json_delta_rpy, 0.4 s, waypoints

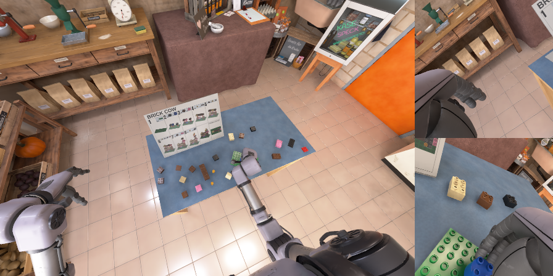R 397 -337 35, 0 0 -100, 75 -66 0, 24, tips 15 28 124, 22 67 125, 5 66 125, -12 42 56, -28 40 51. L 471 364 307, 0 0 -100, -100 0 0, 96, tips 15 12 123, 26 -105 124, 5 -106 125, -16 -106 122, -40 -102 103. Base. Head -23 62. Camera 219 -25 842, 43 -18 -88, -39 -92 0

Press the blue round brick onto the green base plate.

{"right": {"position": {"x": -1.1, "y": 2.6, "z": -6.0}, "grip": 0.09, "thumb": {"thumb_x": 3.6, "thumb_y": 31.4, "thumb_z": -12.7}, "index": {"index_x": -0.9, "index_y": -16.2, "index_z": -5.0}, "middle": {"middle_x": 0.0, "middle_y": -16.2, "middle_z": -6.3}, "ring": {"ring_x": 0.2, "ring_y": -0.7, "ring_z": 0.4}, "little": {"little_x": 0.2, "little_y": 0.1, "little_z": -0.1}}, "left": {"position": {"x": 0.0, "y": -0.4, "z": 0.3}}, "base": {"forward": 0.0, "left": 0.1, "turn_left": 0.0}, "head": {"pan": 0.2, "tilt": 0.0}}
